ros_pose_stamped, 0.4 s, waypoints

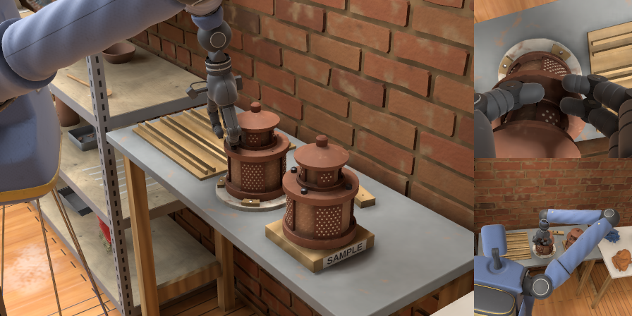R 582 -138 146, 9 4 -100, -10 99 3, 19, tips 0 -22 160, 15 19 160, -15 20 160. Base. Camera 331 -1576 826, 17 88 -45, 98 -20 -3
pose: {position: {x: 0.5819, y: -0.1382, z: 0.1458}, orientation: {x: -0.051, y: 0.998, z: 0.016, w: 0.046}}
gripper: {position: 0.0190}
thumb: {thumb_x: 0.0000, thumb_y: -0.0219, thumb_z: 0.1600}
index: {index_x: 0.0152, index_y: 0.0194, index_z: 0.1600}
middle: {middle_x: -0.0152, middle_y: 0.0197, middle_z: 0.1600}
base: {forward: 0.0000, left: 0.0000, turn_left: 0.000}

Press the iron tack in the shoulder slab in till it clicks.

pose: {position: {x: 0.5792, y: -0.1343, z: 0.1551}, orientation: {x: -0.053, y: 0.997, z: 0.038, w: 0.042}}
gripper: {position: 0.0239}
thumb: {thumb_x: 0.0000, thumb_y: -0.0261, thumb_z: 0.1651}
index: {index_x: 0.0152, index_y: 0.0195, index_z: 0.1599}
middle: {middle_x: -0.0152, middle_y: 0.0198, middle_z: 0.1599}
base: {forward: 0.0000, left: -0.0001, turn_left: 0.000}
